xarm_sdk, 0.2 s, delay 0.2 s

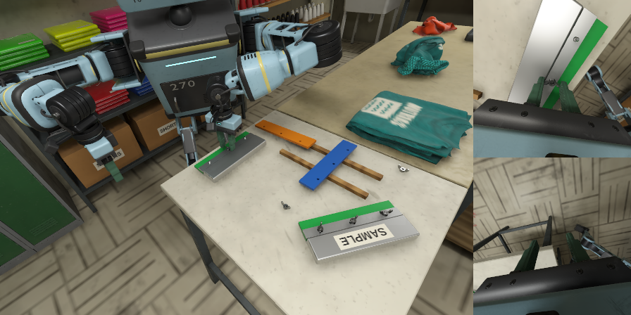R 471 -279 122, 1 0 -100, -86 -51 -1, 55. L 367 58 43, 0 -1 -100, -70 -71 0, 31. Base. Camera 1019 5 566, -74 9 -67, 21 97 -11
right.set_servo_cartesian([470.9, -279.0, 122.5, -179.7, -0.3, -59.2])
right.set_gripper_position(423)
left.set_servo_cartesian([367.1, 57.7, 42.9, 179.8, -0.4, -44.7])
left.set_gripper_position(237)
base.move(0.0, 0.0, 0.0)

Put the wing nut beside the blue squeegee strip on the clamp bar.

right.set_servo_cartesian([471.4, -279.1, 121.5, -179.7, -0.2, -59.2])
left.set_servo_cartesian([367.7, 58.3, 40.9, 180.5, -0.1, -98.9])
left.set_gripper_position(0)
base.move(0.1, 0.1, 0.0)
